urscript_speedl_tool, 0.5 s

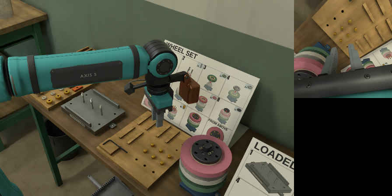R 32 627 674, 1 100 0, -36 1 93, 24. Base. Camera 1644, 0 62 78, 100 0 0

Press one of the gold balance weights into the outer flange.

speedl(in_tool([0.033, 0.044, 0.212, -0.02, 0.01, -0.06]), a=5)
rq_move(199)
set_base([0.000, 0.000, 0.000])
